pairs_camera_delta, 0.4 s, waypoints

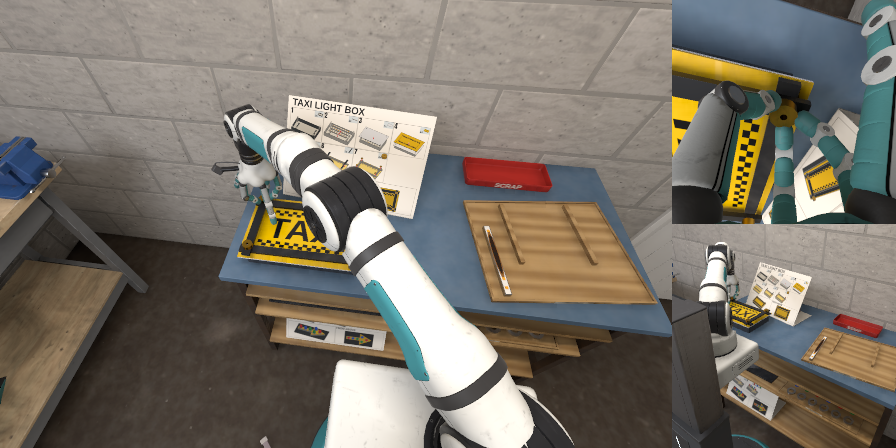R -210 -79 942, 0 59 80, 74 -54 40, 20, tips 0 -18 146, 90 -30 145, 11 14 146, -10 15 146, -89 -29 145. Base. Head 8 53. Camera 796, 0 -60 -80

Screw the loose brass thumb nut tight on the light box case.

position x=+1 y=+0 z=+0 rotation rx=-0.4 ry=+28.8 rz=+38.5 grip=-15 thumb thumb_x=+0 thumb_y=+13 thumb_z=-7 index index_x=+0 index_y=+0 index_z=+0 middle middle_x=-9 middle_y=-10 middle_z=-7 ring ring_x=+5 ring_y=-11 ring_z=-6 little little_x=+0 little_y=+0 little_z=+0 | base forward=+0 left=+0 turn_left=+0.0 | head pan=-0.1 tilt=+0.0
